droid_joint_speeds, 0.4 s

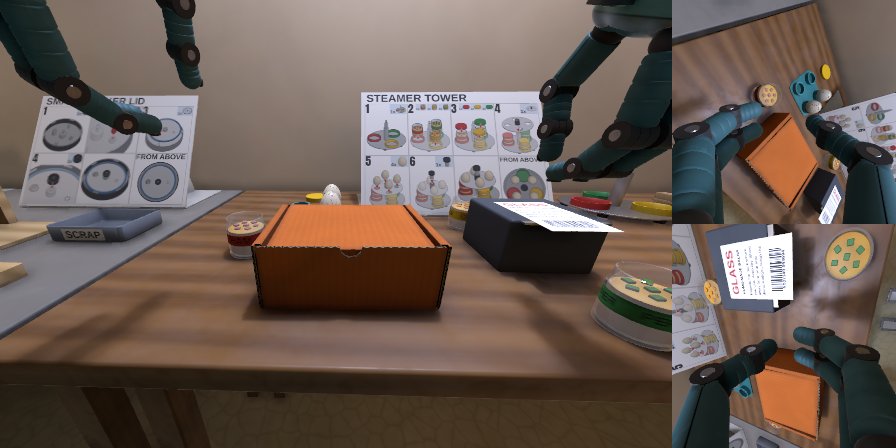R joints 93 76 -63 132 81 -87 -101, 431 -196 156, 40 -1 -92, -92 1 -40, 15, tips 0 -15 144, 12 17 145, -12 17 145. L joints 76 57 -36 144 -124 113 53, 432 160 209, 71 0 -70, 61 -50 62, 42, tips 0 30 146, 12 -29 146, -12 -29 146. Torso joints 468. Base. Head 2 21. Camera 200 3 176, 93 3 -36, 3 -100 0

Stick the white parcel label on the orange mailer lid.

[-0.32, 0.62, 0.07, 0.28, -0.40, 0.45, -0.15, 0.83, 0.000, -0.021, 0.008, 0.000, 0.015, 0.004, 0.000, 0.011, 0.004, -0.01, 0.01, 0.00, -0.01, 0.00, -0.01, -0.01, 0.67, 0.000, 0.000, 0.000, 0.000, 0.000, 0.000, 0.000, 0.000, 0.000, 0.000, 0.000, 0.000, 0.000, 0.00, 0.00]
